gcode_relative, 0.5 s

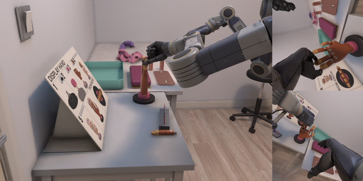R 401 -302 221, 19 5 -98, 95 25 20, 96, tips 15 -12 123, 21 106 124, 4 106 125, -13 107 122, -28 104 102. L 575 -111 202, 81 35 -47, -40 92 -1, 13, tips 13 -27 125, 15 -67 126, 6 -43 74, -10 -40 66, -22 -39 60. Base. Camera 273 883 494, 30 -87 -38, -94 -33 0

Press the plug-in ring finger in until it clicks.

T2 G91 G1 X0.4 Y0.8 Z-2.2 A0.0 B0.0 C0.0 S0.0
T2 M100 (thumb) 2.0 -0.6 0.5
T2 M100 (index) 0.7 1.5 -0.1
